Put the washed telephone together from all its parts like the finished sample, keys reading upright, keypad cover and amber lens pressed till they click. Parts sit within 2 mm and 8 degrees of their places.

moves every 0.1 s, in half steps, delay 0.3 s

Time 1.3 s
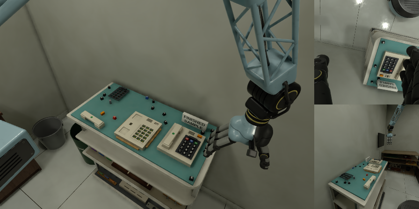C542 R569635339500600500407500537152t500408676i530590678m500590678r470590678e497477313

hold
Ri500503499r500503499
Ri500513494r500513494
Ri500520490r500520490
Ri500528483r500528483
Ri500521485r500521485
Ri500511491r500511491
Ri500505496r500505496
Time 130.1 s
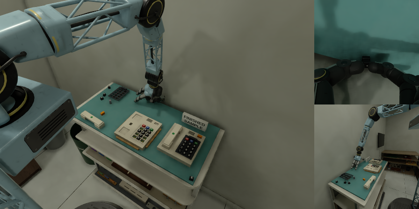C542 R498714494501596529402494521006t500483658i530616664m500513660r470616663e486540428

R461474388498578499500e421444540
R461476385498582499500e426454534
R464478385497582497500e438462526
R461482385496582499500e442474524
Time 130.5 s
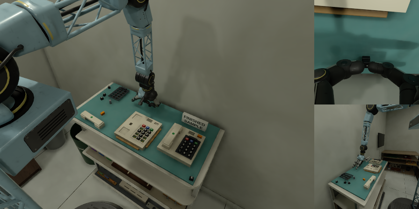C542 R492708476513596526422494562006t500483658i530616664m500513660r470616663e471527436

R461486385497582500500
R461490385497582500500
R463496387497582500500
R463502392497580500500e503504500
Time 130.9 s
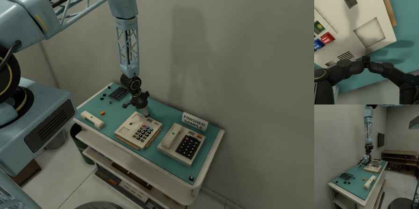C542 R485703452526596513470495595006t500483658i530616664m500513660r470616664e463520439

R467512403497570500500e522516493
R474518420497558500500e525524492
R481520442497542500500
R487518466499524502500
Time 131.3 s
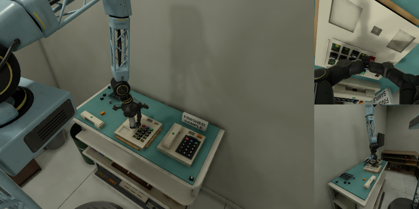C542 R477702428529596497528495596006t500483658i530616664m500513660r470616664e465521438

R495514485500512500500
R500508494
hold
hold
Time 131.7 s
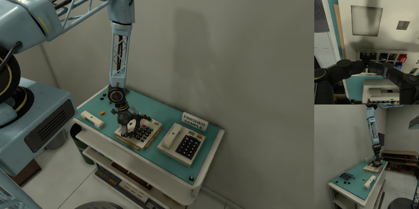C542 R474706417527596489552495585006t500483658i530616664m500513660r470616664e469525437

hold
hold
R501502498500498500500
R501504498501498498500
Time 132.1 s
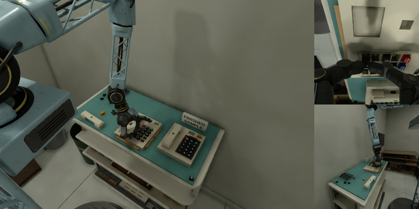C542 R474707417527596488553495584006t500483658i530616664m500513660r470616664e469526437

R501506498501498498500
R500504500501498498500
R500504500
R500506500
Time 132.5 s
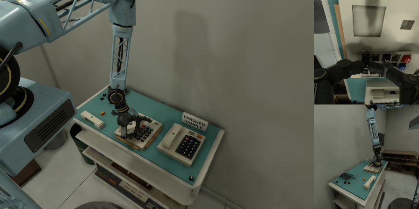C542 R474708417528595489552495585006t500483658i530616664m500513660r470616664e469527437

R500506500
R500506500
hold
hold
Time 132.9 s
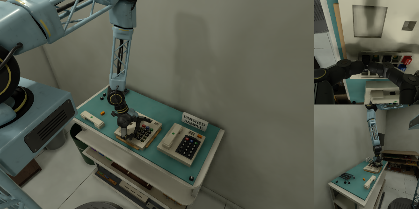C542 R474709417528595490552494585006t500483658i530616664m500513660r470616664e470528437

hold
R500492500
R498484499
R498486499
